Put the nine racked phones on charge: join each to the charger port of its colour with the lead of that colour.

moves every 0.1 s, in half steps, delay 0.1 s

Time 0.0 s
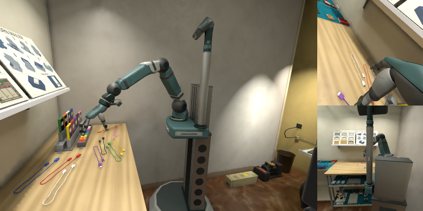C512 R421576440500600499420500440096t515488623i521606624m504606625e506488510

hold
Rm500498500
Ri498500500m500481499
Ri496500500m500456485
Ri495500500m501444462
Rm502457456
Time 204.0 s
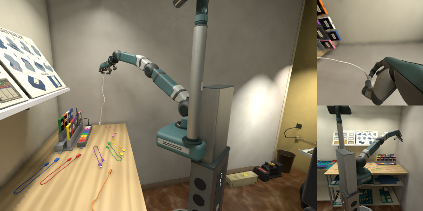C512 R389505591489571569401488497003t520535606i520560607m506545563e490497507

hold
E498500
E482499
E453497
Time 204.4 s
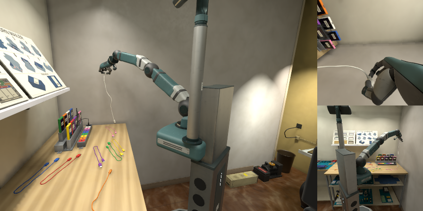C512 R389505591489571569401488497003t520535606i520560607m506545563e490497507

E419494
E393492
E383491
E391492
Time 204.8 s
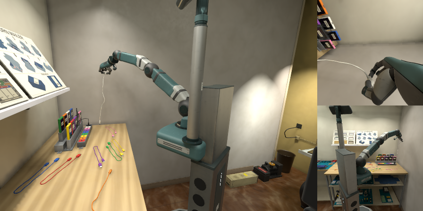C512 R389505591489571569401488497003t520535606i520560607m506545563e490497507

E418494
hold
hold
hold
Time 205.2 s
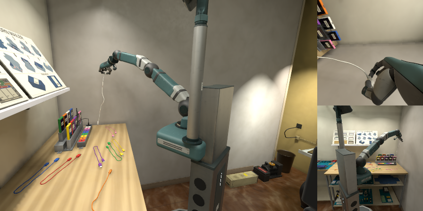C512 R389505591489571569401488497003t520535606i520560607m506545563e490497507

hold
hold
hold
hold
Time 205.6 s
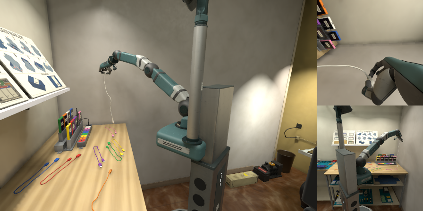C512 R389505591489571569401488497003t520535606i520560607m506545563e490497507

Rt500512495i501486491
hold
hold
hold
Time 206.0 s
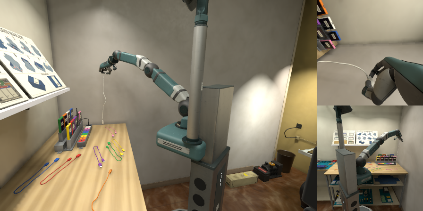C512 R389505591489571569401488497003t520534606i518559607m506545563e490497507

hold
hold
hold
hold
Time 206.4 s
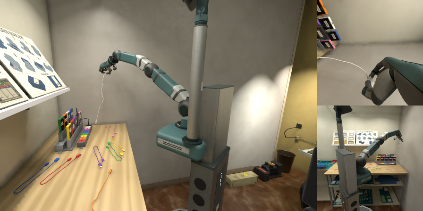C512 R389505591489571569401488497003t520534606i518559607m506545563e490497507

hold
hold
hold
hold
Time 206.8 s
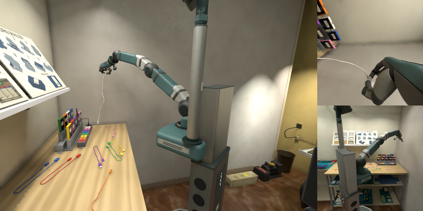C512 R389505591489571569401488497003t520534606i518559607m506545563e490497507

hold
hold
hold
hold
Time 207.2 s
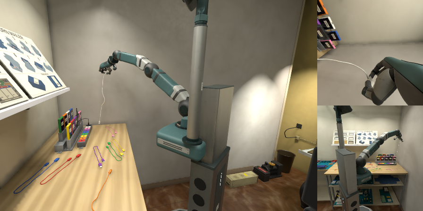C512 R389505591489571569401488497003t520534606i518559607m506545563e490497507

hold
R500508500491506504500
R499516498480514509500
R501524497471518513500
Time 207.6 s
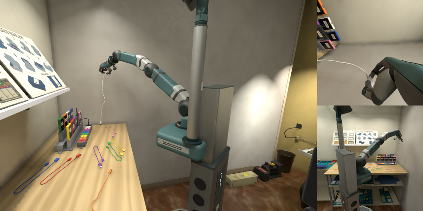C512 R389506591489573568401486499003t520534606i518559607m506545563e490498507

R500530496469522514500
R500532489468520512500
R495534480471518509500
R487536462477508502500
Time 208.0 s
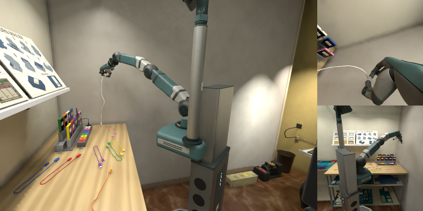C512 R389514589491587549404479520003t520534606i518559607m506545563e489499508

R480538446482500495500
R475544430486494489500
R474552419487490486500
R475558415486492489500
